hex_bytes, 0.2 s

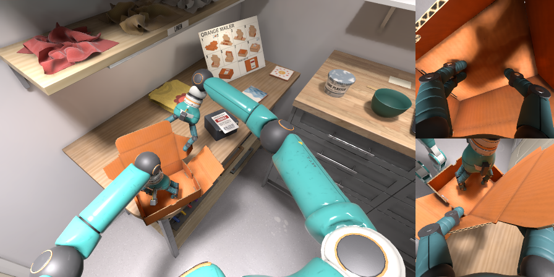R -110 603 506, -43 78 -45, -90 -33 29, 75, tips 0 -47 146, 12 46 147, -12 45 147. L -157 762 387, 2 99 12, -100 2 3, 67, tips 0 44 145, 12 -39 146, -12 -41 147. Base. Camera 1582, 1 76 65, 100 -2 0

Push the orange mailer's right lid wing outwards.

7DE8067E97E77FB6666658008008008008008008008008008008008008008008005F78007EE7FE8007F1800800800800800800800
